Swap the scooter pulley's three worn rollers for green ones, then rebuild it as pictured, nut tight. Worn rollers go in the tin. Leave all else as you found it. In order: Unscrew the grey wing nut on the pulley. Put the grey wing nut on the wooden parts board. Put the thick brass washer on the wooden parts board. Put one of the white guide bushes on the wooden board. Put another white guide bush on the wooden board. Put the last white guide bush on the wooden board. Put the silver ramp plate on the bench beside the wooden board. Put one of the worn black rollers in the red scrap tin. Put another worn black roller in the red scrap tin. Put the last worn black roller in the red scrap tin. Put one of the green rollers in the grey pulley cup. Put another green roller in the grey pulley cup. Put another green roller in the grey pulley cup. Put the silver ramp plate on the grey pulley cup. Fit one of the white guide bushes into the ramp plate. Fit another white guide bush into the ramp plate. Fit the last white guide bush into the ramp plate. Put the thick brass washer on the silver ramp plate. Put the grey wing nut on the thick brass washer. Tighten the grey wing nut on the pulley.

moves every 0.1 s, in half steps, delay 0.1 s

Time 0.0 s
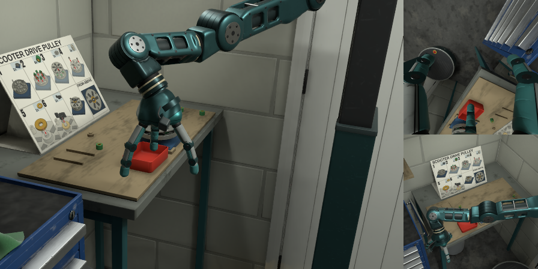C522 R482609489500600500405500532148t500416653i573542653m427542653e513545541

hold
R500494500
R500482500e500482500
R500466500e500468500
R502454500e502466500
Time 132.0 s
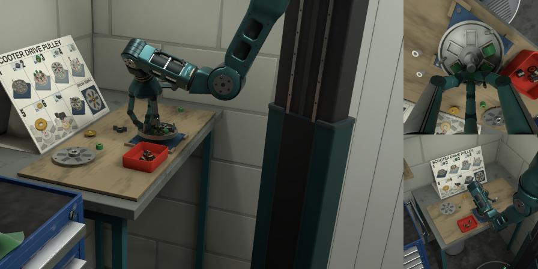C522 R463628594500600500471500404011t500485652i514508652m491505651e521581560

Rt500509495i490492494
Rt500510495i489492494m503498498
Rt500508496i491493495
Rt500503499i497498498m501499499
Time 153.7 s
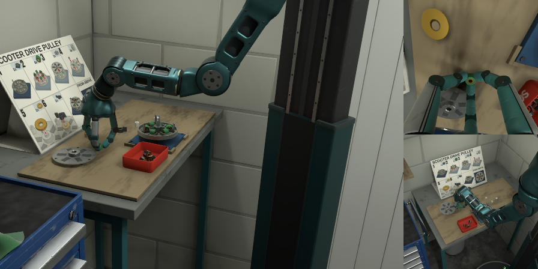C522 R432638576500600500585500448014t500484652i513508652m487508652e512577558

Rm512493493
hold
R500496500
R500478500
R501460496
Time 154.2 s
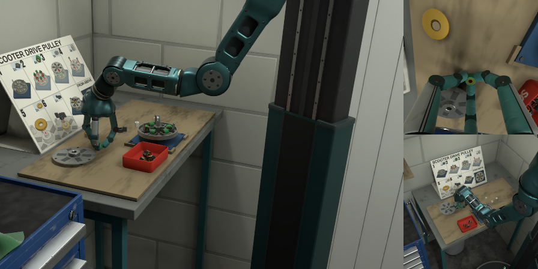C522 R432638576500600500585500447014t500484652i513508652m486508652e512577558

R503458474
R508468444
R514482413
R517494393
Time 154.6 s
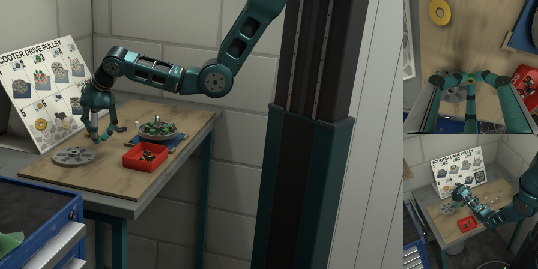C522 R433630568499600500585500447014t500484652i513508652m486508652e514578555

R516506387
R515516392
R511526416
R508530444
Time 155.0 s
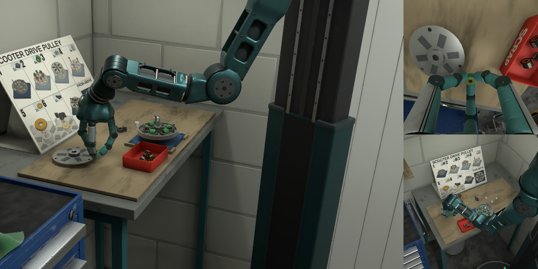C522 R437632544500600500585500448014t500484652i513508652m486508652e517579547

R503532474
R500530492
R500518500
hold
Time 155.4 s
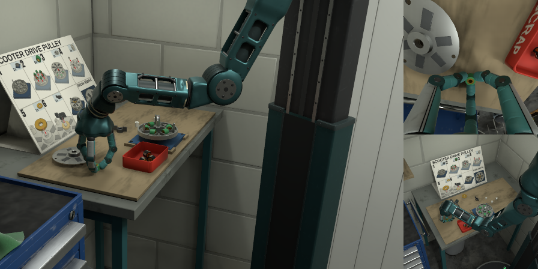C522 R437638539500600500585500447014t500484652i513508652m486508652e517579545

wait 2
Rt500505498i494496497m506496497
Rt500501500i499500500m501500500
Rt500499500i501500500m499500500
Rt500498500i501501500m499501500
